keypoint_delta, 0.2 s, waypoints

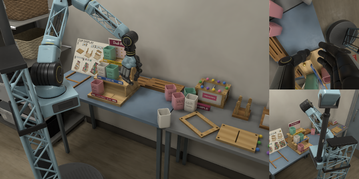R -42 780 1406, 1 100 1, -83 1 -56, 25, tips 0 -25 176, 30 22 178, 0 23 178, -30 23 178. Base. Camera 1020, -2 52 85, 100 3 0

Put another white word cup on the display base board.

R537510459497501492501500503t500501500i500499500m500500500r500500500 B500500500
